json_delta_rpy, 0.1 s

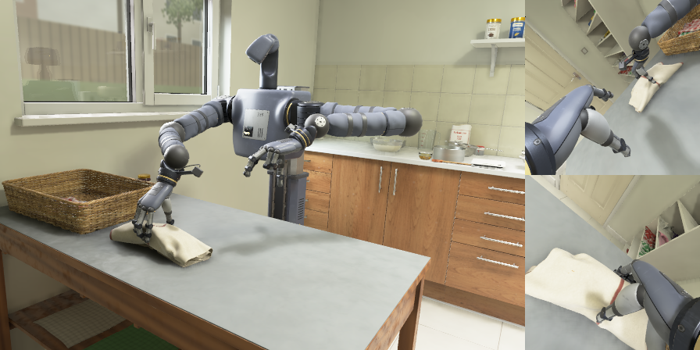R 645 101 59, -11 -1 -99, 99 8 -11, 79, tips 16 0 126, 20 95 127, 4 92 125, -12 91 122, -27 94 107. L 433 310 222, 32 -12 -94, -88 33 -34, 96, tips 15 12 123, 24 -104 125, 6 -106 125, -10 -40 66, -22 -39 60. Base. Camera 1299 1011 463, -76 -62 -21, -64 77 4

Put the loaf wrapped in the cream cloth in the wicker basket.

{"right": {"position": {"x": 0.4, "y": -0.5, "z": 1.2}, "grip": 0.72}}
